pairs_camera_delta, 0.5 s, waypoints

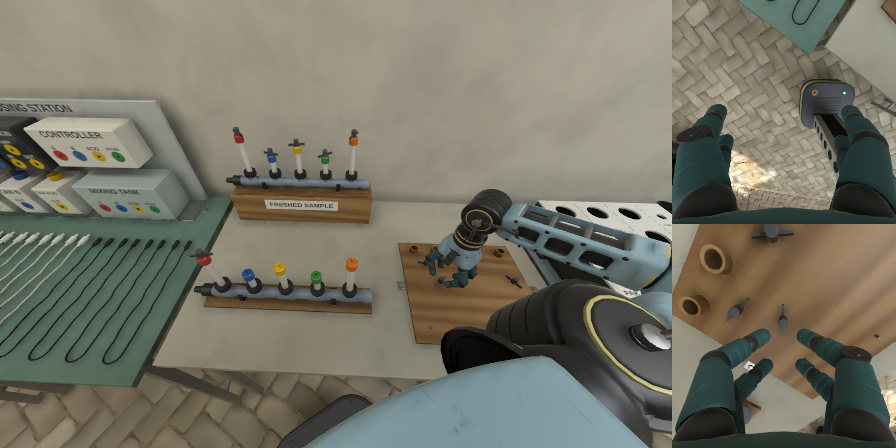R 280 127 589, 0 68 73, 61 58 -54, 26, tips 19 -21 131, 19 21 131, -19 21 131, -19 -21 131. L -463 236 218, 0 68 73, 87 -36 34, 112, tips 19 66 131, 19 -66 131, -19 -66 131, -19 66 131. Base. Head -29 47. Camera 1389, 0 -68 -73

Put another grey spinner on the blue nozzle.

R: position x=-2 y=+32 z=+34 grip=-1 index index_x=+0 index_y=+1 index_z=+0 middle middle_x=+0 middle_y=+0 middle_z=+0 ring ring_x=+0 ring_y=+0 ring_z=+0 | base forward=+0 left=+0 turn_left=+0.0 | head pan=+0.1 tilt=+0.0
